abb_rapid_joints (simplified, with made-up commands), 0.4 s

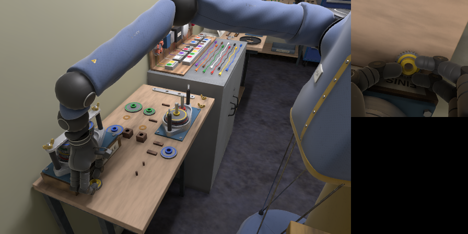R joints 102 -11 -115 64 -70 22 78, 829 263 19, 0 0 -100, 2 100 0, 17, tips 0 -23 159, 15 17 160, -15 15 160. Torso joints 644. Base. Camera 468 725 656, 15 -80 -58, -98 -19 0
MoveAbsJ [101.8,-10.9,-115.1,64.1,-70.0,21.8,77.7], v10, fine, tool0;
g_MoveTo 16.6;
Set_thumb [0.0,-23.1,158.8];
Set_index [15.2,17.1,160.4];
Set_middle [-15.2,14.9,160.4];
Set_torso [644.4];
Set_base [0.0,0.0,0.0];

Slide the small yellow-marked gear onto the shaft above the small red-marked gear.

MoveAbsJ [104.6,-10.7,-114.4,64.8,-71.1,24.0,77.8], v100, fine, tool0;
g_MoveTo 1.6;
Set_thumb [0.0,-14.1,154.8];
Set_index [15.2,9.1,156.4];
Set_middle [-15.2,8.9,156.4];
